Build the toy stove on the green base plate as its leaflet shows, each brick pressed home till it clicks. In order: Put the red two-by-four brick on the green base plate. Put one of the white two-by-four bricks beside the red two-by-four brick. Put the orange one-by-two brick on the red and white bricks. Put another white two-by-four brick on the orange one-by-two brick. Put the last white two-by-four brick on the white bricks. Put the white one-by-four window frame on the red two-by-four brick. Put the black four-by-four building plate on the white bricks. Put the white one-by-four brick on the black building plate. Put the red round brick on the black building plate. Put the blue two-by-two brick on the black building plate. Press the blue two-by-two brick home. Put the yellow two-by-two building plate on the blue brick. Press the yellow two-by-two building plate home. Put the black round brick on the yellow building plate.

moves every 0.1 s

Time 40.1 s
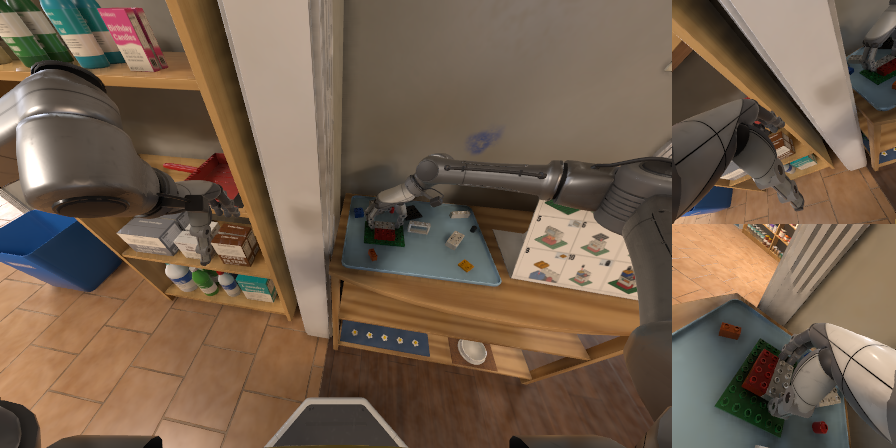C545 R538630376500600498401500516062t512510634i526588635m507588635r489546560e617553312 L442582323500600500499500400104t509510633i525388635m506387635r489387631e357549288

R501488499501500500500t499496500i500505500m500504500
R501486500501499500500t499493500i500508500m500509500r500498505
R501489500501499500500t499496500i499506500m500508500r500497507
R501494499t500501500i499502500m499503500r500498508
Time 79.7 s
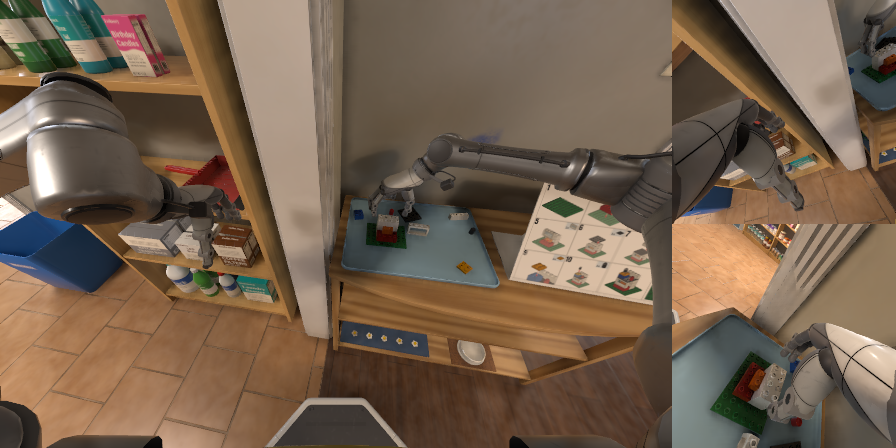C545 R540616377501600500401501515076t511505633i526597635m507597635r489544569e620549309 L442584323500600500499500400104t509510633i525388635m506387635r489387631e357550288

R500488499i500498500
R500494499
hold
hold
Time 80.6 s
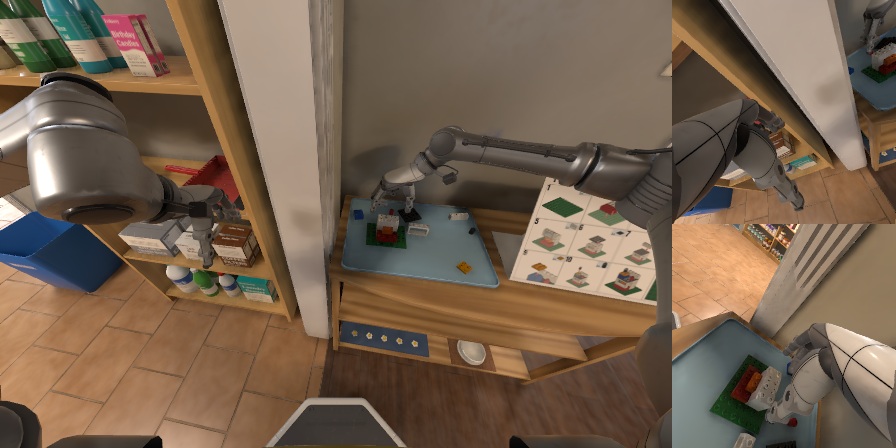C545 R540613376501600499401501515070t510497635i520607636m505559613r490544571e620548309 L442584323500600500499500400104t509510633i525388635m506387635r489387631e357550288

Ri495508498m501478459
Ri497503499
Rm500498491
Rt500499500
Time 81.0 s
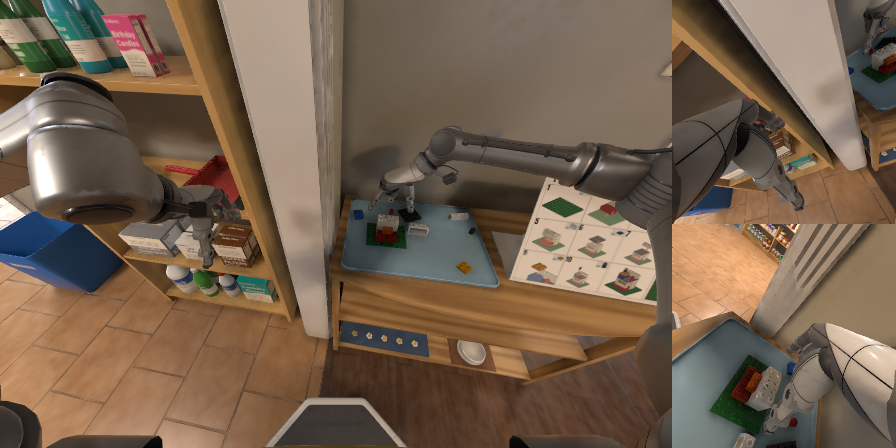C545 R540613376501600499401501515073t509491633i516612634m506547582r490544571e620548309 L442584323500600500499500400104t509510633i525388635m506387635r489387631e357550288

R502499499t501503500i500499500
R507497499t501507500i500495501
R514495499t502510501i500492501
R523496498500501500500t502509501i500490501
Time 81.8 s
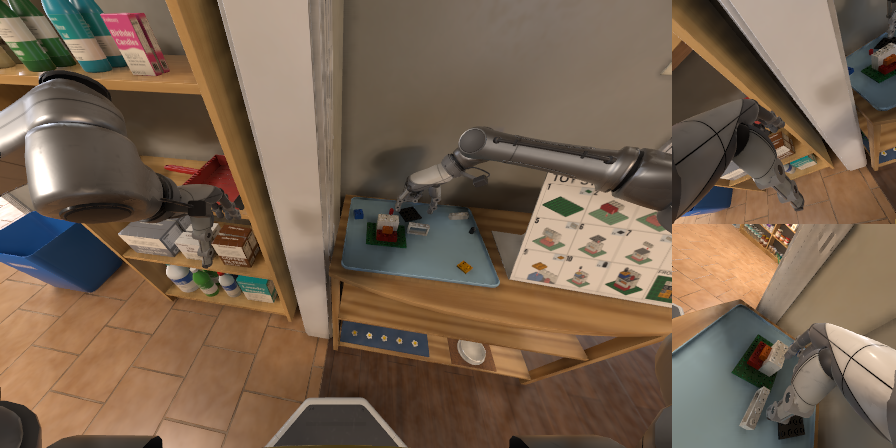C545 R560615376500600500402500518054t511503634i516598636m506547581r490544571e628547301 L442584323500600500499500400104t509510633i525388635m506387635r489387631e357550288

R529516498500502500500t500509500i500490500m500500498r500500499e508508492
R517515499t500501500i500499500m500500499r499500500e503508496
R508512499t500504500i500496500e500506501
R502506499t500498500i500504500m500500501r500500501
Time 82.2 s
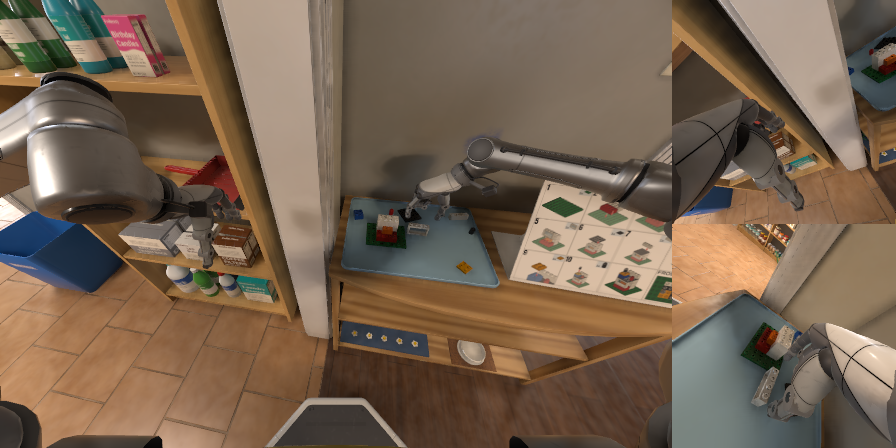C545 R566620376500600500402500519049t511506634i516594636m506547579r489544571e630550298 L442584323500600500499500400104t509510633i525388635m506387635r489387631e357550288

R500502498500500500500i500503500
hold
R500499499
R500500499
R500505499
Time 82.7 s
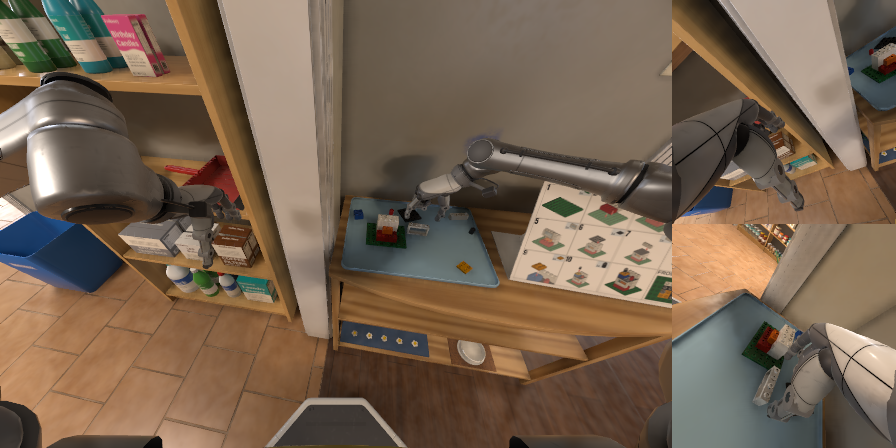C545 R567621376500600500402500519051t511505634i516597636m506547580r489544572e631550298 L442584323500600500499500400104t509510633i525388635m506387635r489387631e357550288

R500511499501500500500
R500516499
R499517498501501500500
R499516498
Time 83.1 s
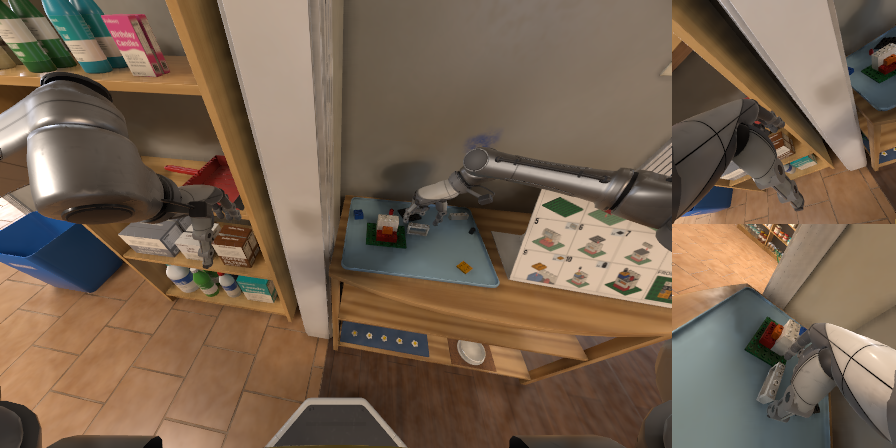C545 R567626376500600500402500520051t511505634i516597636m506547580r489544572e630553298 L442584323500600500499500400104t509510633i525388635m506387635r489387631e357550288

R500514498
R500510499500500500500
R500507499
hold
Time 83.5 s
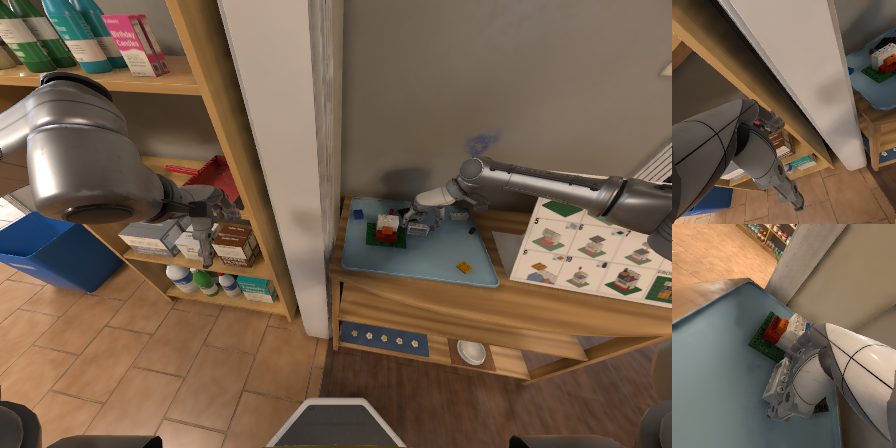C545 R567632375500600500402500520051t511505634i516597636m506547580r489544572e630556299 L442584323500600500499500400104t509510633i525388635m506387635r489387631e357550288

hold
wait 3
Rt500501500i500498500
Rt501503500i500496500
hold
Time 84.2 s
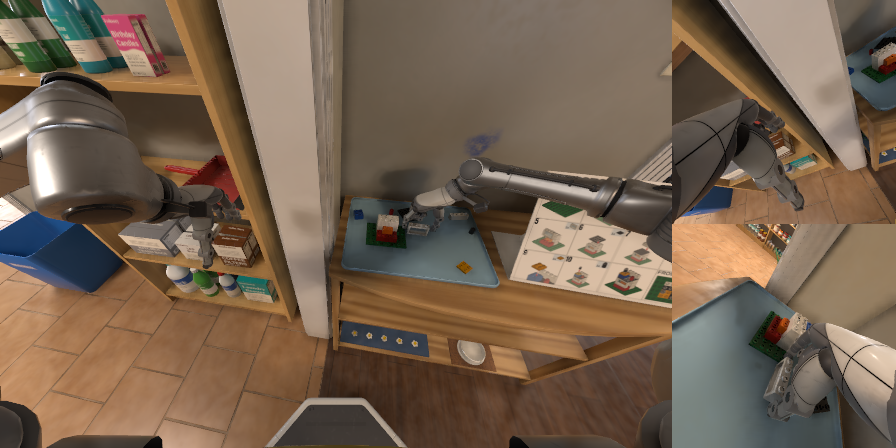C545 R567632375500600500402500520048t511507634i516594636m506547580r489544572e630556299 L442584323500600500499500400104t509510633i525388635m506387635r489387631e357550288

Rt501503500i500496500
Rt501503500i500496500
Ri500496500
Rt501503500i500496500
Ri500496500
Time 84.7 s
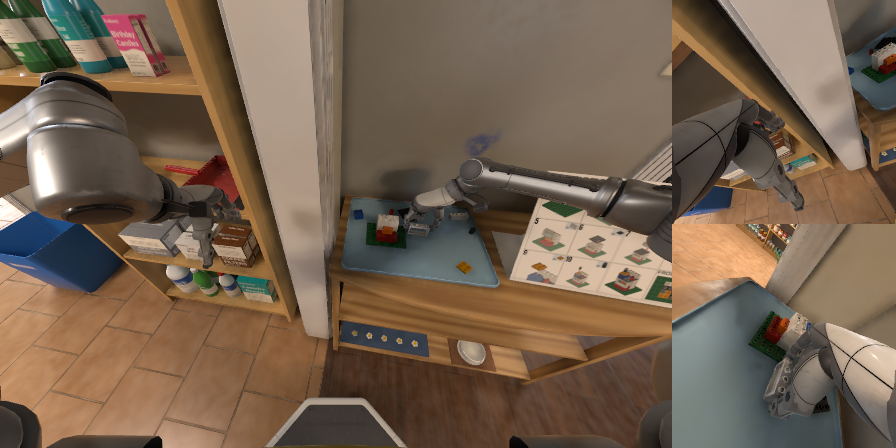C545 R567632375500600500402500520041t512510634i516589636m506547580r489544572e630556299 L442584323500600500499500400104t509510633i525388635m506387635r489387631e357550288

Ri500495500
Rt500505500i500493500r500500499
Rt501523497i502477496m501500497r500500497
Rt503539492i504463490
Rt504544489i505459487m500500496r500500497
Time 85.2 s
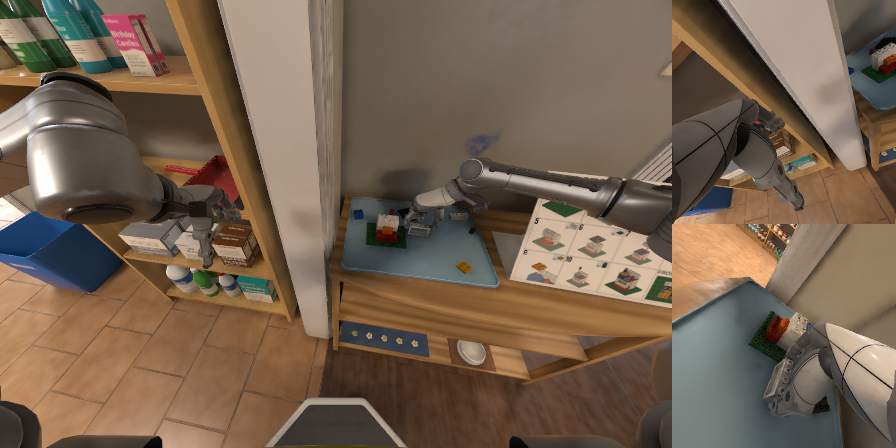C545 R567632375500600500402500520038t512512634i517585635m507547578r489544569e630556299 L442584323500600500499500400104t509510633i525388635m506387635r489387631e357550288

Rt504546487i505457486m500500497r500500497
R500495500t504546487m500500497r500500497
R500490499t504545487m500500497r500500497
R499482499t504544487i503456485m500500497r500500497
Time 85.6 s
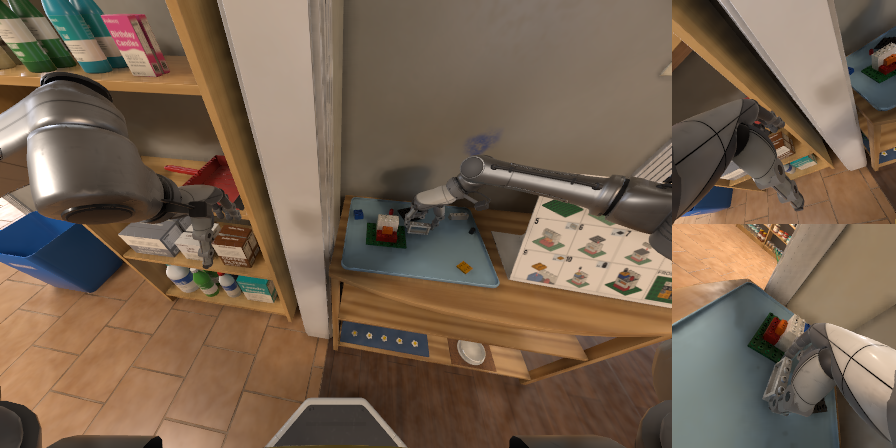C545 R566630375500600500402500520037t513514634i519586636m507547574r489544565e630555299 L442584323500600500499500400104t509510633i525388635m506387635r489387631e357550288

R498473499t504544488m500500497r500501497e501485500
R494463498t504543488m500500497r500501497
R487456494500499500500t504544487m500500497r500501497
R475462490500498500500t504544487m500500497
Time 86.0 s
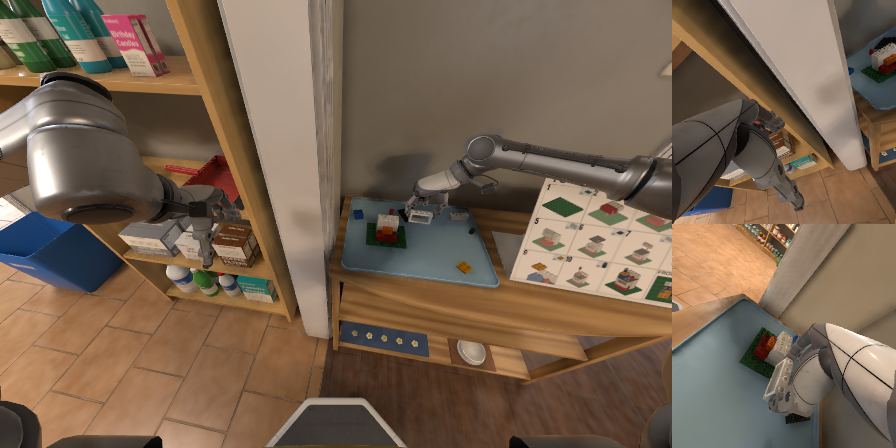C545 R563615374500600501402500520037t513514634i516586635m507548570r489545561e631548298 L442584323500600500499500400104t509510633i525388635m506387635r489387631e357550288

R460476486500497500500t504544487m500501498r500501499
R452496483499497500500t504544487m500501498r499502499e487498515
R453512483499497500500t504544487e485504517
R462521486t504544487e487509514
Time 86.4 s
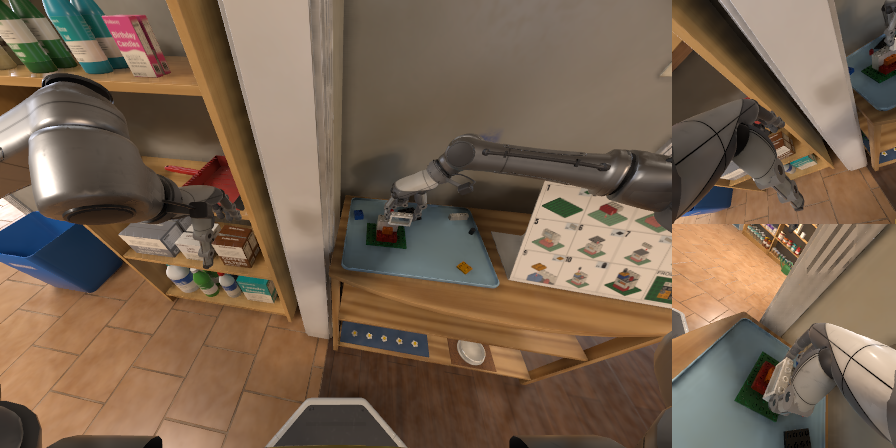C545 R545615368501600500401501516037t513514634i516586635m507549568r489547560e627546302 L442584323500600500499500400104t509510633i525388635m506387635r489387631e357550288

R474524489500498501500t504544487
R486521493t504544487
R495516496t503544487
R499509498t503544487
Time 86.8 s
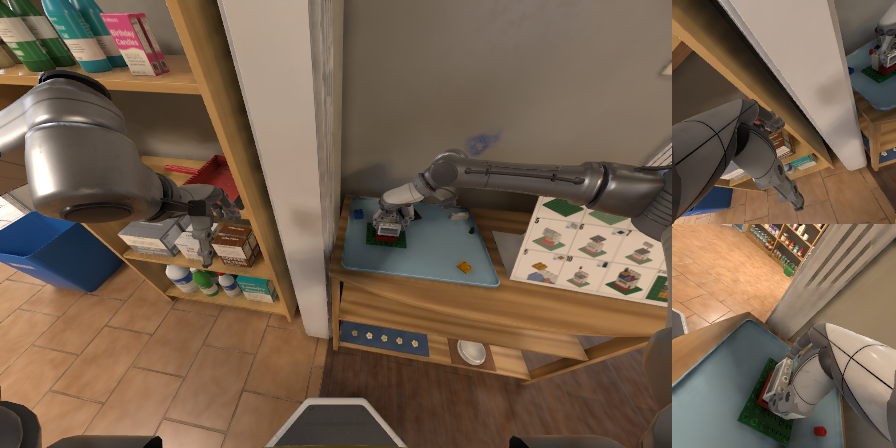C545 R539623366500600500401500514037t513514634i516586635m507548567r488547560e624550305 L442584323500600500499500400104t509510633i525388635m506387635r489387631e357550288

R500504499t503544487
Rt503544487
Rt503544487
Rt503544487
R501499500501500500500t503544487
R501500502t503544487
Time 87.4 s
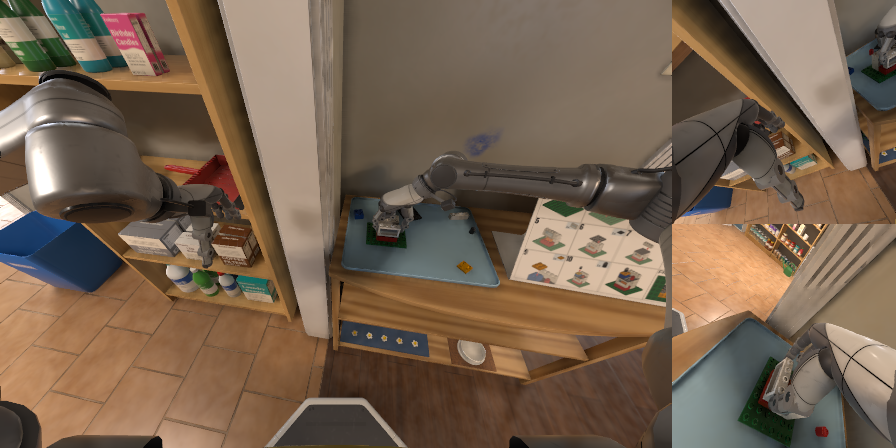C545 R539624366500600500401500514037t513514634i516586635m507548567r488547560e624551305 L442584323500600500499500400104t509510633i525388635m506387635r489387631e357550288

R501501502501500500500t503544487
R500501501t503544487
R500501500t502544487
R500501499t502544487
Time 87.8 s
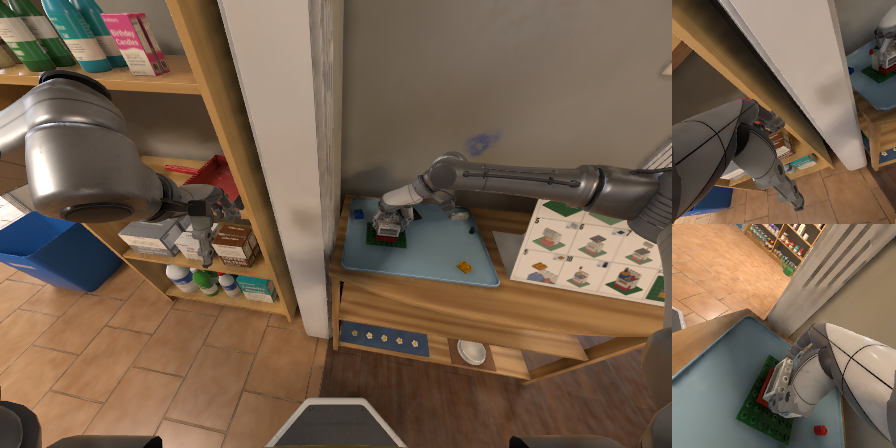C545 R539624367500600501401500514037t513514634i516586635m507548567r488547560e624552305 L442584323500600500499500400104t509510633i525388635m506387635r489387631e357550288

R500503499t502544487
R500504499t502544487
R500505499t502544487
R500507499t502544487
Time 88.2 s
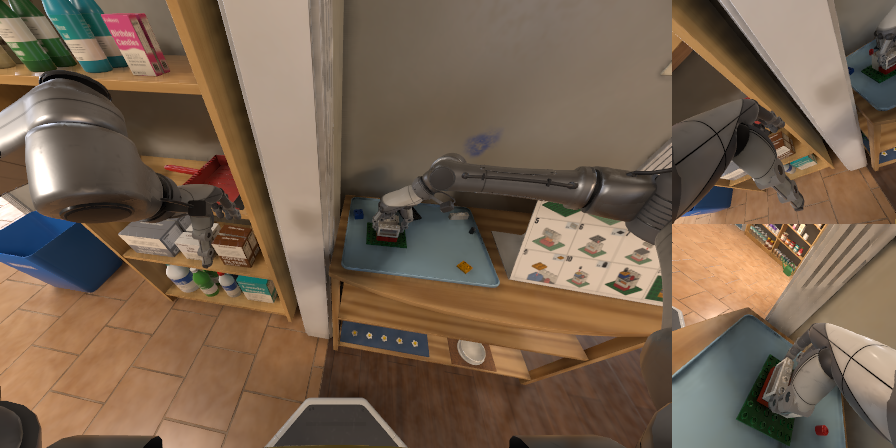C545 R539625367500600501401500514038t512513634i516586635m507548567r488547560e624552306 L442584323500600500499500400104t509510633i525388635m506387635r489387631e357550288

R500509499t502544487
R500510499t502544488
R501509498t502544488
Rt502544488
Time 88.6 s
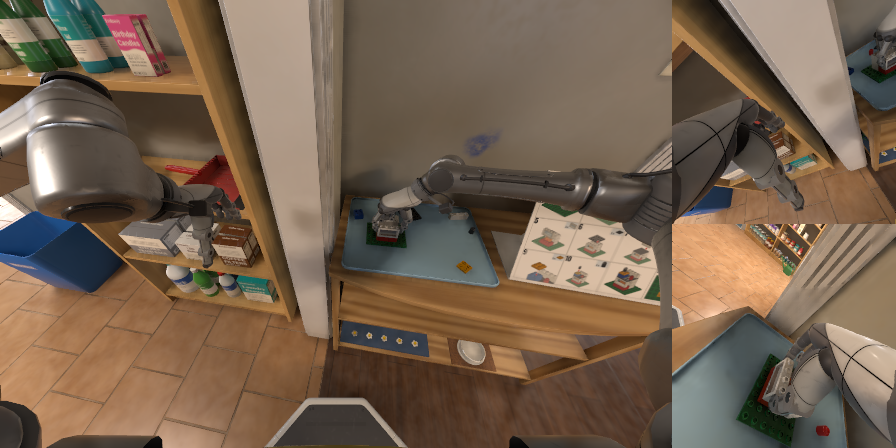C545 R539626368500600502401500514038t512513634i516586635m507548567r488547560e624553306 L442584324500600500499500400104t509510633i525388635m506387635r489387631e357550289

R501507499t504544488
R501503499t504544488
R501502499t504544488
Rt504544488
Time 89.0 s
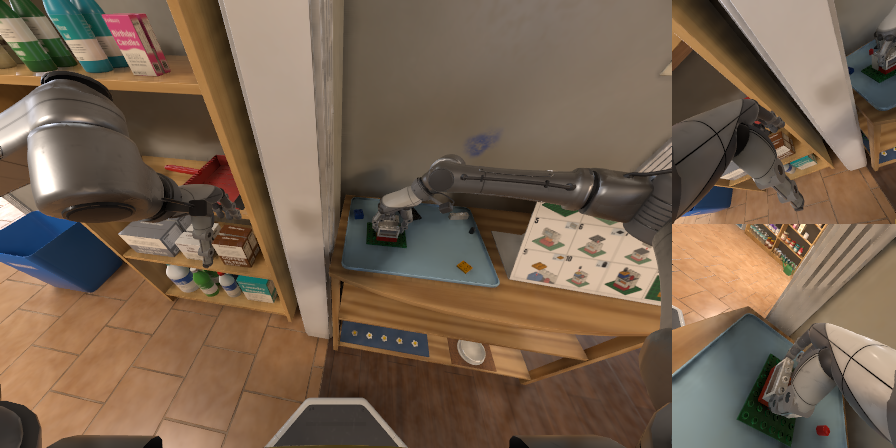C545 R539626367500600501401500514038t512513634i516586635m507548567r488547560e624553306 L442584324500600500499500400104t509510633i525388635m506387635r489387631e357550288

Rt504544488
Rt504544488
Rt504544488
R501501499t502523497i503477496
R501499499t500499500i500499500
Ri500501500
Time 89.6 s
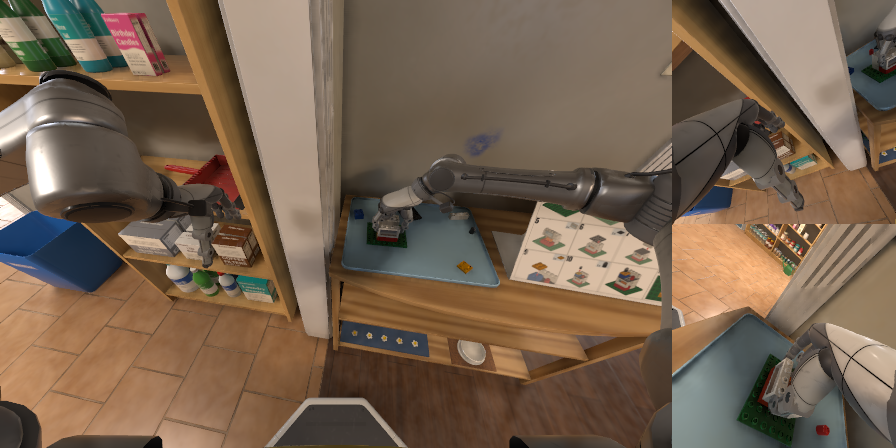C545 R539626367500600501401500514039t512512634i516586635m507548567r488547560e624553306 L442584323500600500499500400104t509510633i525388635m506387635r489387631e357550288

R500498498
Rt500501500i500501500
Rt500500499
R500497499t500496500i500504500m500500501
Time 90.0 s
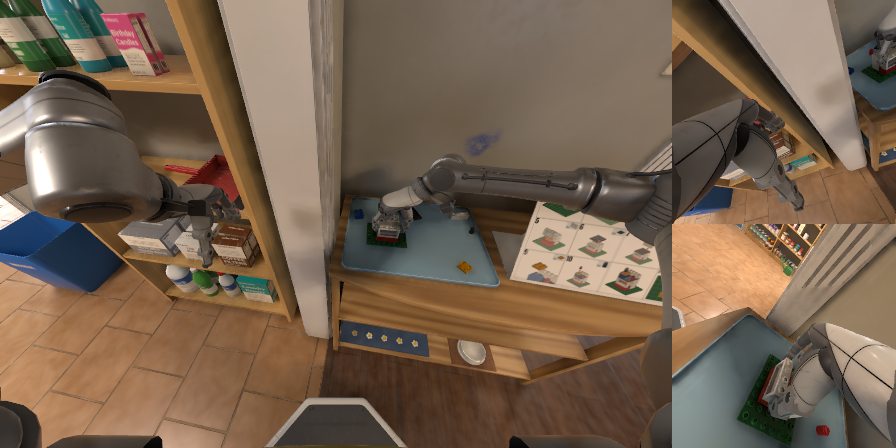C545 R539626367500600501401500514042t512510634i516589635m507548567r488547560e624553305 L442584323500600500499500400104t509510633i525388635m506387635r489387631e357550288

R500494499t499493500i500508500m500499506r500498505
R500489499t499495500m500498508r500499505
R500484499t500499500i501503500m500498508r500499506e500491501
R500480499m500500506r501499506e499488501
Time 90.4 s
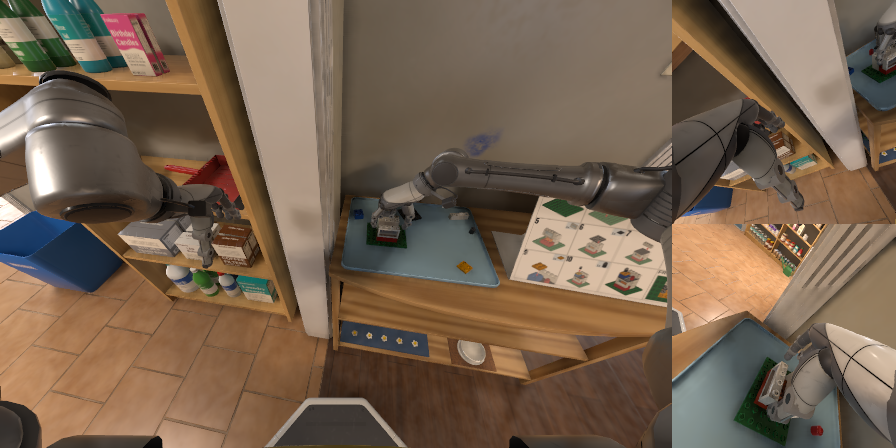C545 R539621367500600501401500514049t511505633i516596635m507546576r489545566e624551305 L442584323500600500499500400104t509510633i525388635m506387635r489387631e357550288

R500479499i500499500m500501504
R500484499m500501503r501498504
Rr500499502
Rt500501500
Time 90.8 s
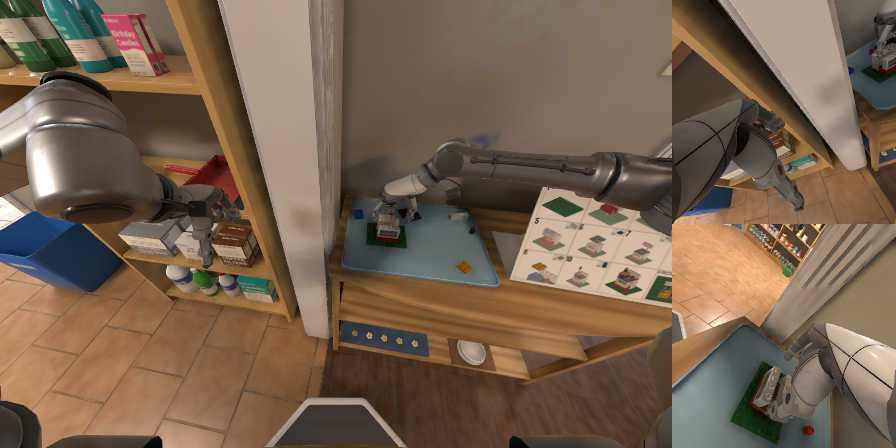C545 R539616367500600501401500514049t511506634i516595635m507547580r489543571e625547305 L442584323500600500499500400104t509510633i525388635m506387635r489387631e357550288

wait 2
Ri500501500
Rt499496501i500505501
Rt498490501i500511500
Rt498486500i501514499
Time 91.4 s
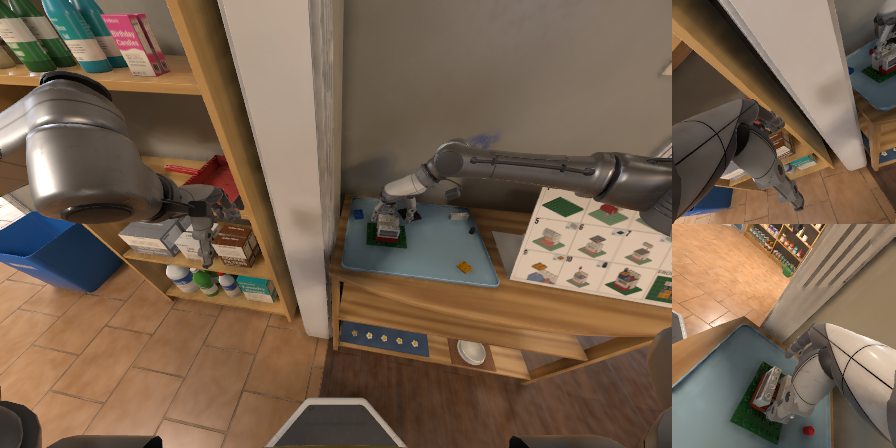C545 R539616367500600501401500514056t511502634i516601636m507547580r489543571e625547305 L442584323500600500499500400104t509510633i525388635m506387635r489387631e357550288

Rt498488498i500511498
Ri500506499
hold
Rt500499500
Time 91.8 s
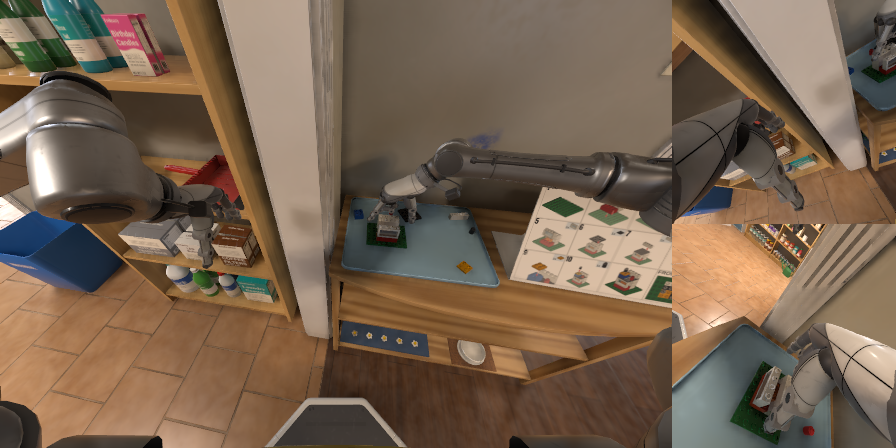C545 R539616367500600501401500514073t509490633i516613634m507547580r489543571e625547305 L442584323500600500499500400104t509510633i525388635m506387635r489387631e357550288

hold
R502496501500501500500t501507501i500497501
R505491504500503500500t502511501i500493501
R509489509500508500500t502513501i500490501
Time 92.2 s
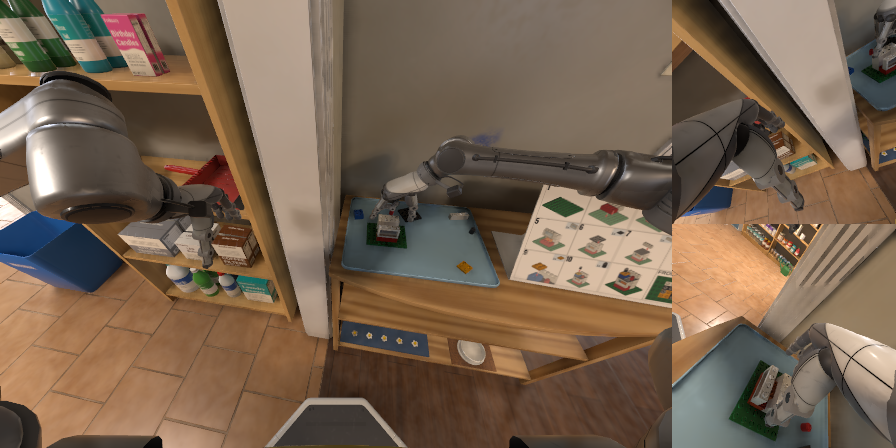C545 R540614368500600501402500517062t510499634i516607636m507547580r489543571e625546304 L442584323500600500499500400104t509510633i525388635m506387635r489387631e357550288

R513492514501515500500t502511500i500490500
R517497519500521500500t502510497i500491500
R520500523499526501500t502510493i500490497
R522503526498529501500t503510490i500489493e502498498
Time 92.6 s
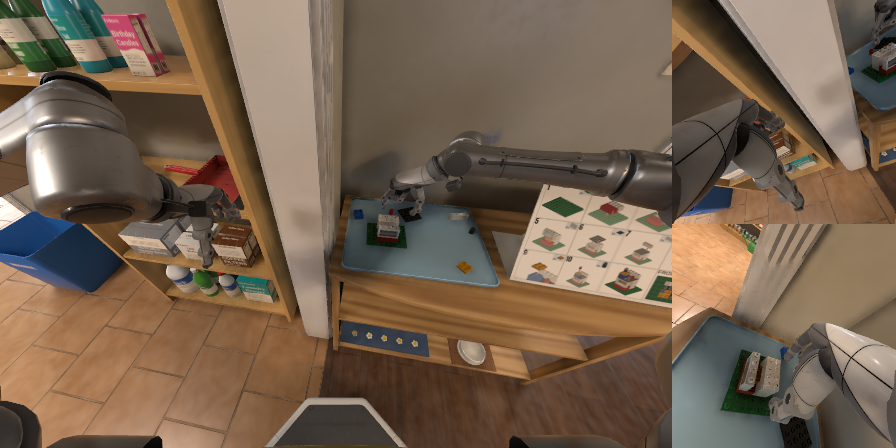C545 R546613375500600500409500542044t512511631i516595635m507547580r489543571e627545302 L442584323500600500499500400104t509510633i525388635m506387635r489387631e357550288

R523505527497530502500t501504495i500490490e501500499
R523507526497530503500t501504495i500496495e501503499
R524510526497530504500i500496495
R524511526498530503500t500507500i501493500m500500499r500500499
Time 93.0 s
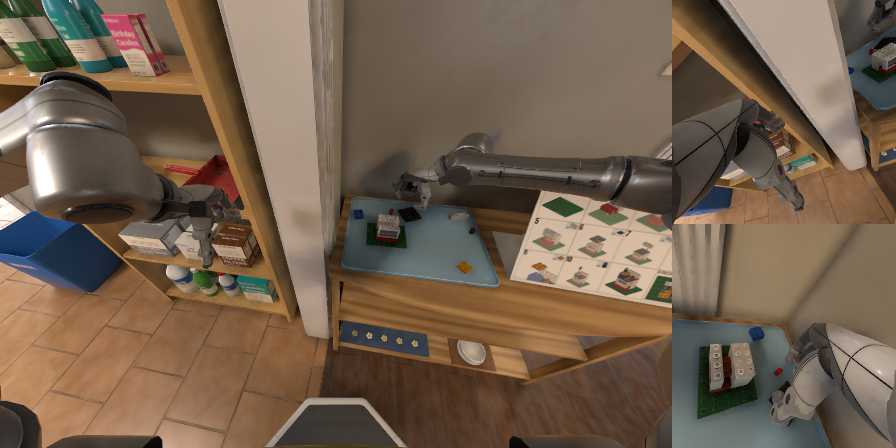C545 R556616386495600495435500576032t514518623i516585626m507547580r489543571e628545302 L442584323500600500499500400104t509510633i525388635m506387635r489387631e357550288

R523513525498529503500t500498502i500499499m500500501r500500501
R521515522500526502500t500500501i500499500
R517516519501521501500t500507500i501492497m500500498r500500499
R512516514501515500500t500500499i500501499m499500500r500500499
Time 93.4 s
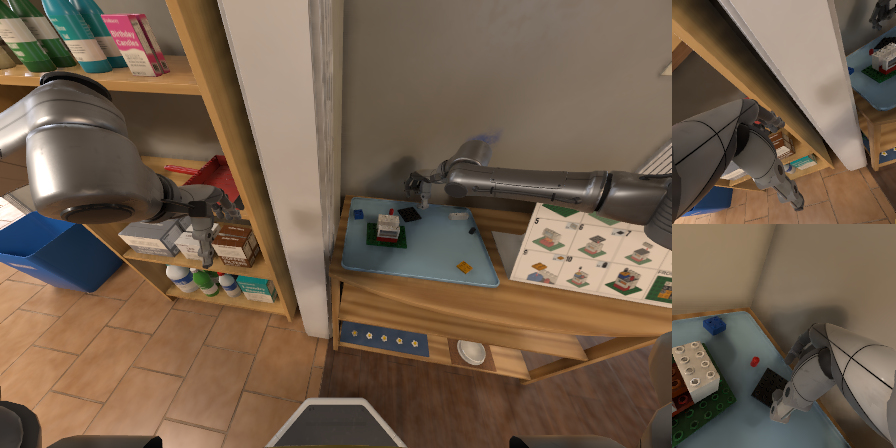C545 R564623397489599496468500595024t515522625i517578624m507547579r489544571e627551302 L442584323500600500499500400104t509510633i525388635m506387635r489387631e357550288

R508514508501509499500t500504498i500498498m500500499
R504511503t499496498i499506500m500500501r500500501
hold
hold
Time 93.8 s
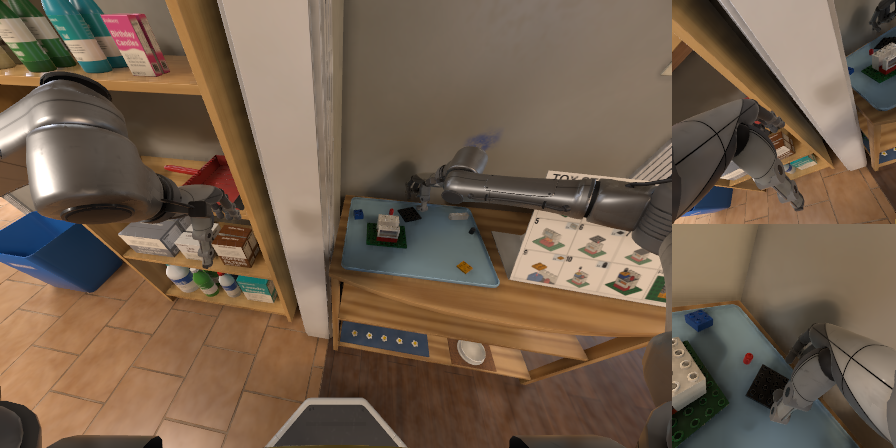C545 R566627398490599497473500596030t514519623i516583624m507547580r489543571e626555303 L442584323500600500499500400104t509510633i525388635m506387635r489387631e357550288

hold
R500505499
R500512499
R500517498500501500500
R500518497
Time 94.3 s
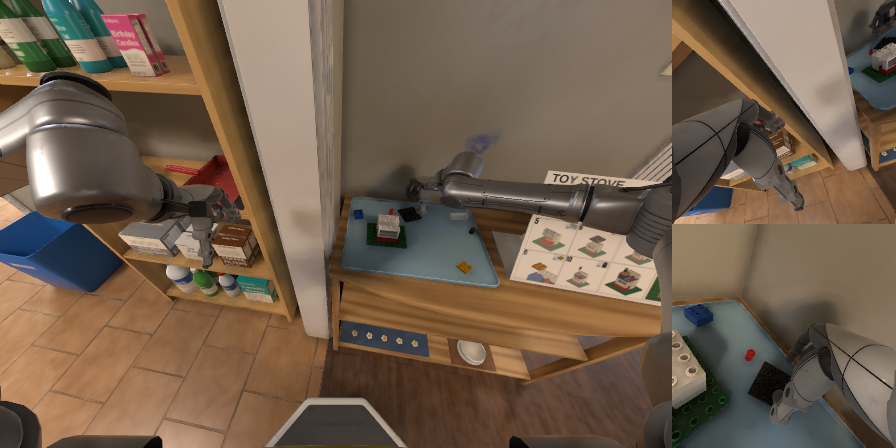C545 R566631398490599497474500596030t514519623i516583624m507547580r489544571e626558303 L442584323500600500499500400104t509510633i525388635m506387635r489387631e357550288

R499517497e496509503
R499514498
R500509499
R500507499
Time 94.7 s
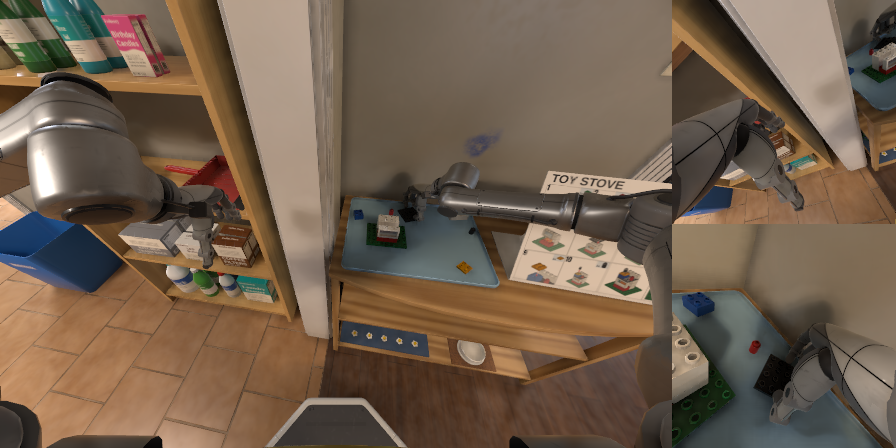C545 R566637398490599497474500597030t514519623i516583624m507547580r489544571e625561304 L442584323500600500499500400104t509510633i525388635m506387635r489387631e357550288

hold
R500501499
hold
Ri500500501
Rt500503500i500498500
Rt501505500i501495500
Rt500501500
Ri500499500
Rt500504499i500497499m500500499r500500499
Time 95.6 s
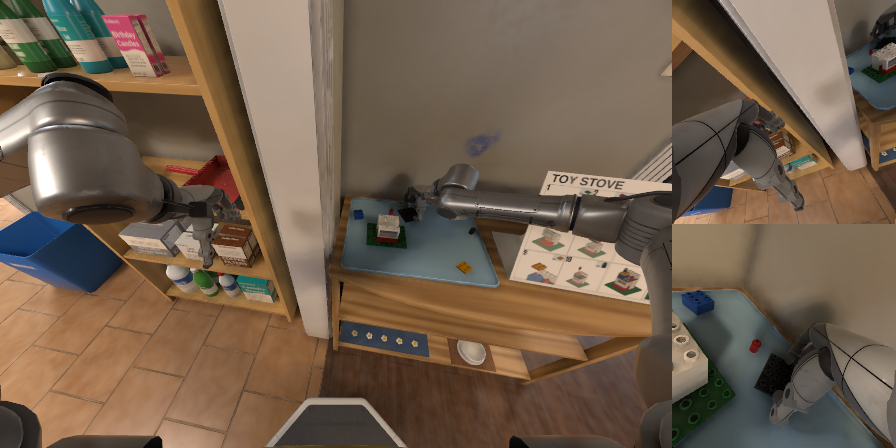C545 R566638398490599498474500597030t514518623i517581624m507547580r489544571e625562304 L442584323500600500499500400104t509510633i525388635m506387635r489387631e357550288

Rt500508499i500494498m500500496r500500497
Rt501509499i501493498
Rt501510498i501492498m500500497r500500497
R501499499t501509499m500500497r500500497
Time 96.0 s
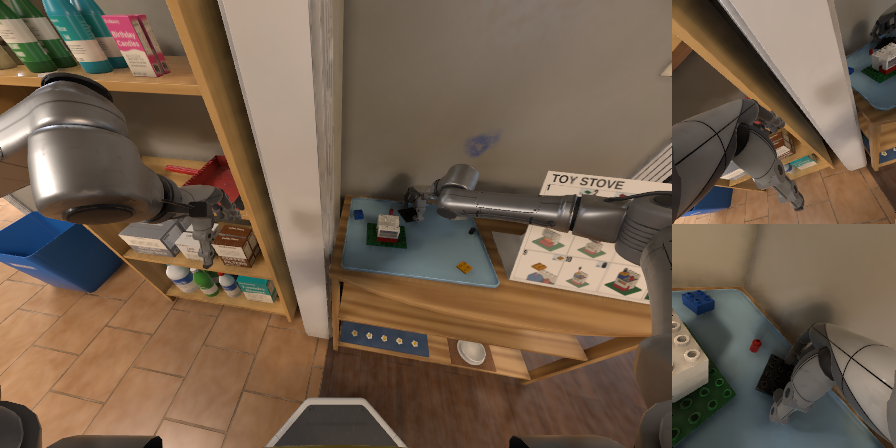C545 R566638398490599497474500597028t515520622i517580623m507547576r489544568e625562304 L442584323500600500499500400104t509510633i525388635m506387635r489387631e357550288

R501497499t501508499m500500497r500500497
R500493499
R499487499t500508498m500500497r500501497
R498481497500499500500
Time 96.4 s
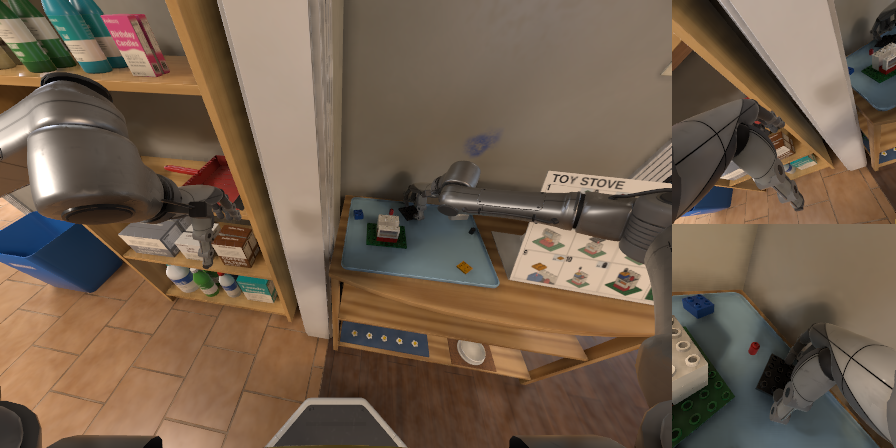C545 R566635398490599497474500597028t515520622i517580623m507547572r489544564e625560303 L442584323500600500499500400104t509510633i525388635m506387635r489387631e357550288

R495477494500496500500t500508498m500500497r500501497
R492474491500491500500t500508498m500500497r500501497
R488476488500485500500
R485477485500480500500t500508499m500501498r500501498
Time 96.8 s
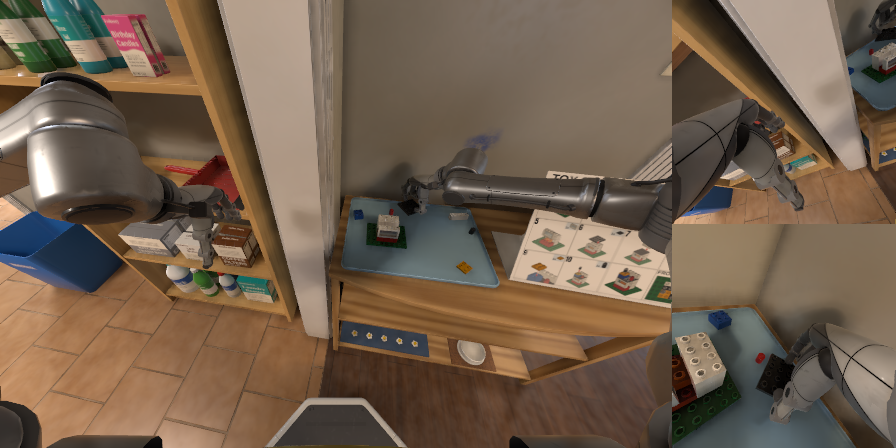C545 R562626394491600496459500591028t515520622i517581623m507548569r489545561e627554302 L442584323500600500499500400104t509510633i525388635m506387635r489387631e357550288

R482480482499476500500
R481481480499473500500
R479483479499471500500
R478485479499469501500
